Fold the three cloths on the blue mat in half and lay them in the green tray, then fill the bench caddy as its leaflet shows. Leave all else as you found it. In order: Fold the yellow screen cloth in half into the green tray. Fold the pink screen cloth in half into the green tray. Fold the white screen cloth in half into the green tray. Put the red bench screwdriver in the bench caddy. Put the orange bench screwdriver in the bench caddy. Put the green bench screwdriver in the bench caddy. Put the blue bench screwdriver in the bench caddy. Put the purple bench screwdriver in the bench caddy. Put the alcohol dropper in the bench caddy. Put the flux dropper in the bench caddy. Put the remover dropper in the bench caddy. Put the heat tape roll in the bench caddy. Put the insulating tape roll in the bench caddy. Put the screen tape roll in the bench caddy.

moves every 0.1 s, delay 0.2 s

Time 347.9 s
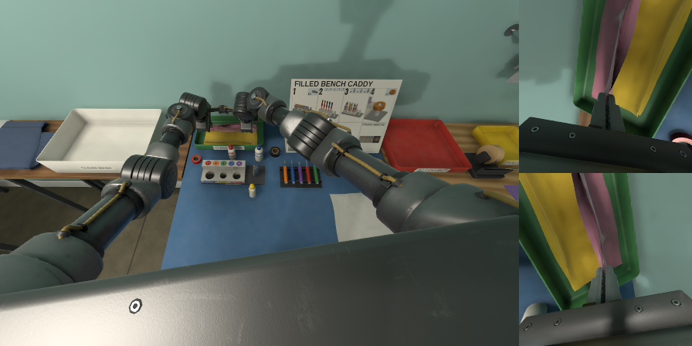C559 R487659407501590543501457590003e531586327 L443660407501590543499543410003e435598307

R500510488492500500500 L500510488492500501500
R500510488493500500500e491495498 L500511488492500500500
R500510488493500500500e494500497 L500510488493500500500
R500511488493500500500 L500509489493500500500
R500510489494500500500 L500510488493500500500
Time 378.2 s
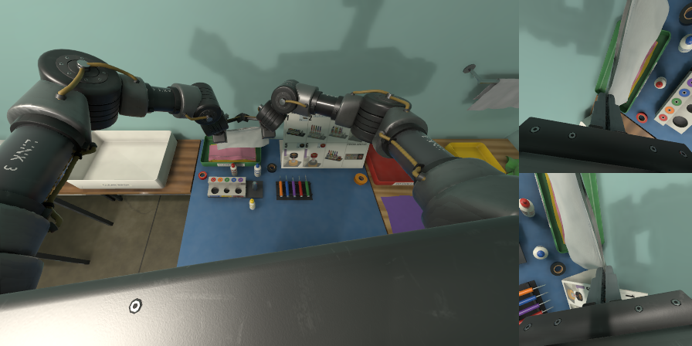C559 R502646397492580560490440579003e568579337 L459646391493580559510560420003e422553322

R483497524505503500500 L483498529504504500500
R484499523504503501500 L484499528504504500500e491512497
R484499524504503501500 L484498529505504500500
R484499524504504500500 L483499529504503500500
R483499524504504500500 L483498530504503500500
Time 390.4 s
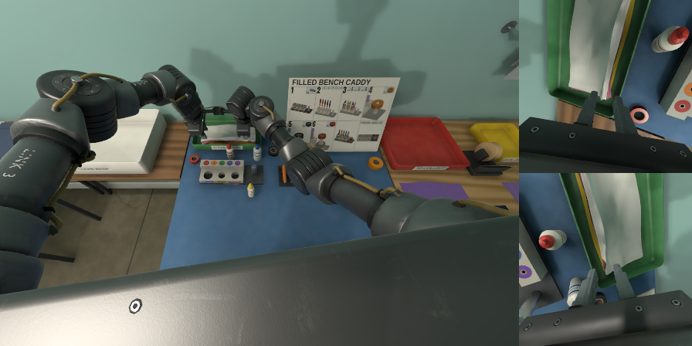C559 R485652390500596527500473596028e533605315 L441652390500596527500527404028e418559321

Re493503494
Re491501494
R500499499500500500493e491500495 L500499499
R504492497501498498500e500502497 L498496497501498498500
R509485493502495496500e510507498 L495491494501495497500
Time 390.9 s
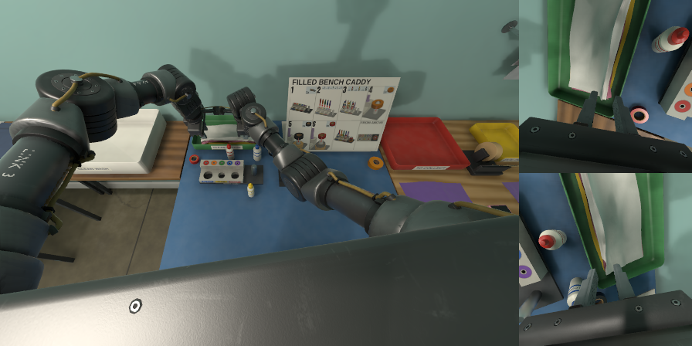C559 R485652390499596527500473596028e528607311 L441652390500596527500527404028e418558321

R516479489503490494500e521512498 L492486489501491495500
R520477485504487492500 L490482485501488494500
R524482484504486491500 L490483484502487492500
R524490483504485491500 L491487484502487492500
R524498484504485491500 L491494483502487492500
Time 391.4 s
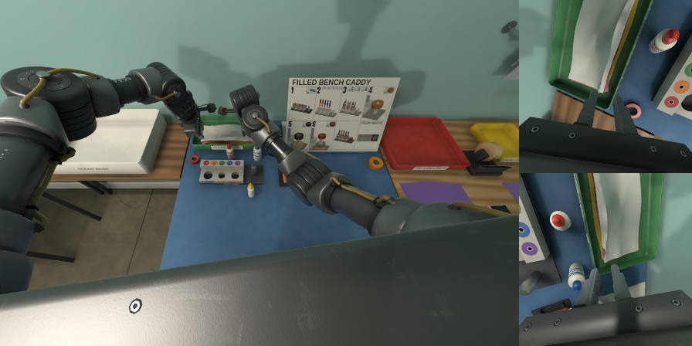C559 R490644386503595531487469594021e536612310 L438647386503596529512529405028e407555318

R524502485504485491500 L492498483502487493500
R524504485504485491500 L493501482501487493500
R523504485504485492500 L494502483501487492500
R524504484504485491500 L493503482502487492500
R523503485504486491500 L493503482502487493500e477506485
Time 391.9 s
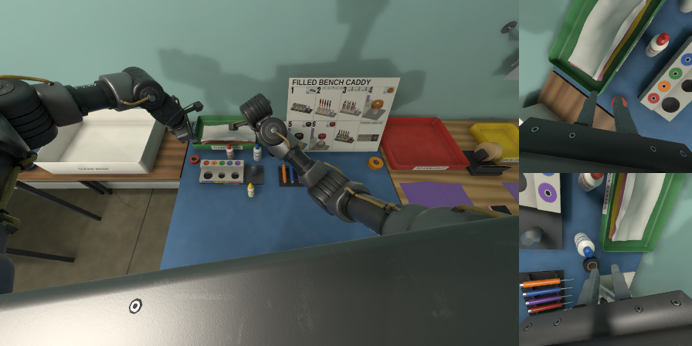C559 R502643378508591540458467584021e551620306 L434644378508594534538529412028e391556311

R523503485504486491500 L493503483502487493500e478504485
R523504485504485492500e533507489 L494503483501487492500
R523504486504485492500e533506489 L494503482502487492500
R522504485504485491500 L493503482502487493500
R522504485504486491500 L492504482502487493500
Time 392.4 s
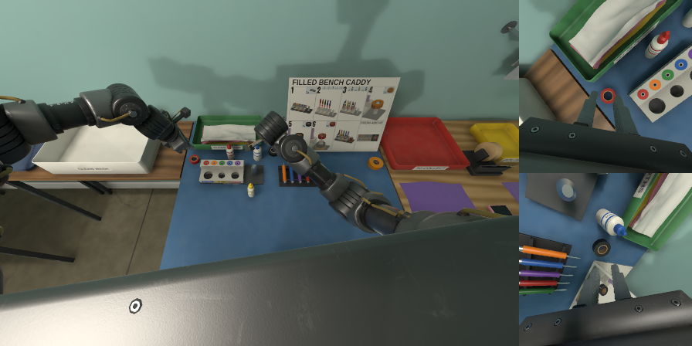C559 R515644370510586549433469567021e568625300 L431645369512591540561525425028e379559304

R522503485504486491500 L492503483502487492500
R523504485504485491500 L493502483502487492500
R523504485504485491500 L494503483501487492500
R524506486504485492500 L493503483501487493500
R524508487504485492500 L493503483502487493500
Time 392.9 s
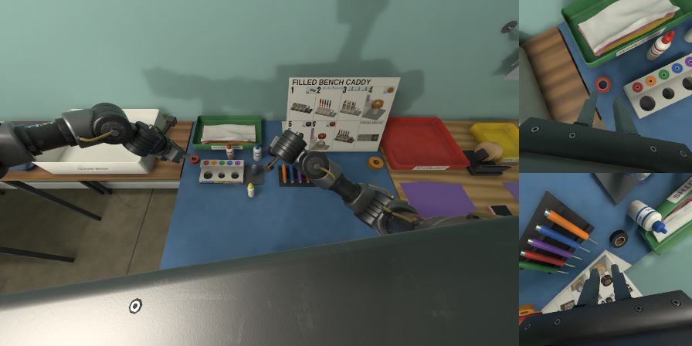C559 R526646363509581558413477545021e585626294 L427646360514588546580518442028e370564294

R524512487504485491500 L493503483502487493500
R525514488504486491500 L492503482502487492500
R522514491504488493500 L493502485502489493500
R518514493503489494500 L494502488502491495500
R515513494502490495500 L496502489501492496500
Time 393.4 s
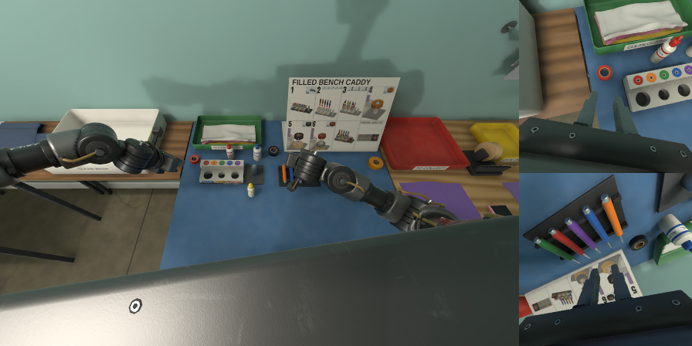C559 R540652356504574567402491517021e611616291 L423648350513584552593507465028e361569283

R513512494502492496500 L496502491501493496500
R511510494501493497500 L496502493501494496500
R511509495501495497500 L497501494501495497500
R508508495500497498500 L499501495500497498500
L499500498
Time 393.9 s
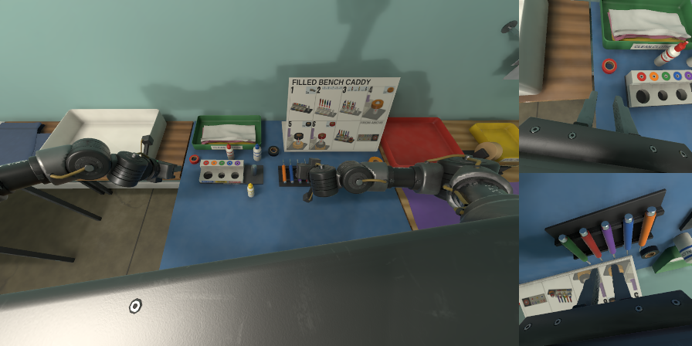C559 R546656353500571570400498502021e620594307 L421649346512582556597501477028e358571278

R502503498
hold
hold
R500504499
R500508500500499499500
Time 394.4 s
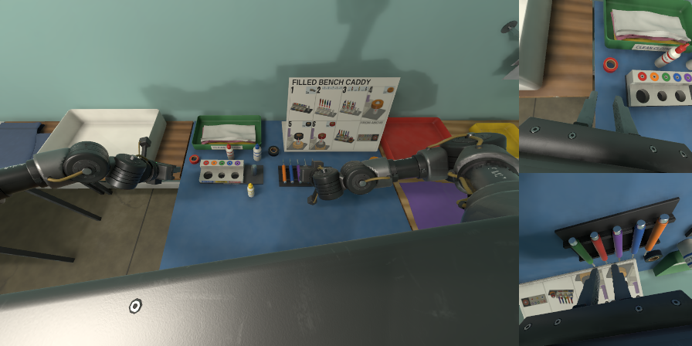C559 R548658352499571570400499500021e619587313 L420649345512582556598499479028e358571277

R501512501
R502516500
R502518500
R501518500
R501515499
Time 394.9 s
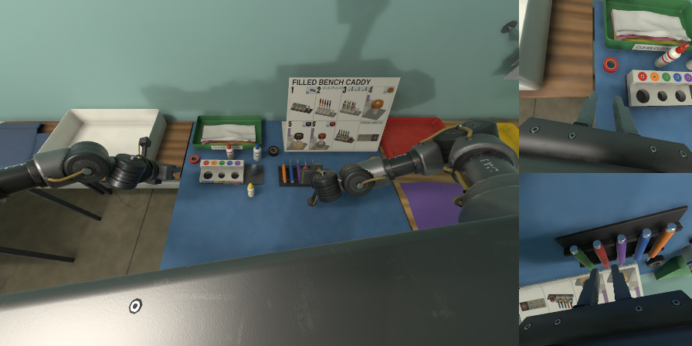C559 R549664352499571571400500499021e613582320 L420649345512582556598499479028e358571277

R501511499
hold
hold
hold
R500500500500500500479
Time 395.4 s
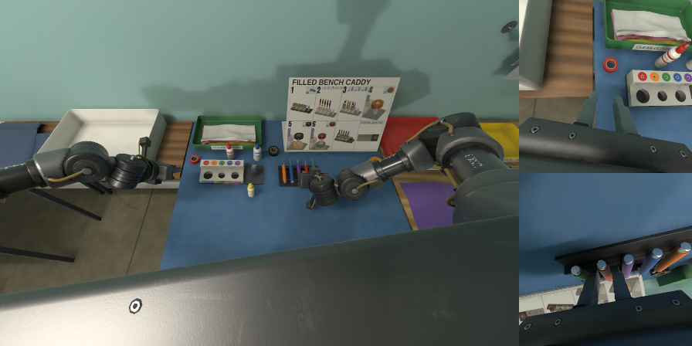C559 R549670353499571571400500499021e610583322 L420649345512582556598499479028e358571277

hold
hold
hold
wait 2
Re493494507
R500500499e487487513
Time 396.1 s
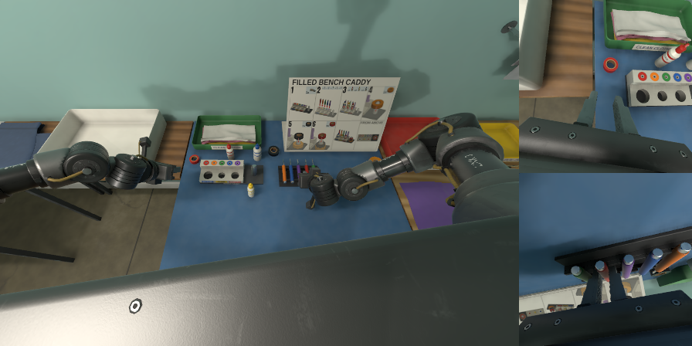C559 R549670353499571571400500499013e610583322 L420649345512582556598499479028e358571277

Re483483517
Re482484516
Re481487514
Re480487513
Re478488512
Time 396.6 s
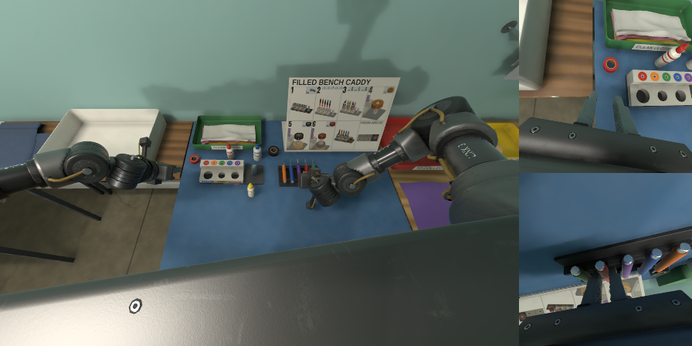C559 R549669352499571571400500499013e603576329 L420649344512582556598499479028e358571277

Re475488512
R500497500e483492507
R500488500e505496499
R499480499499501501500e525504489
R496478499499503503500e533517483 Le501497501
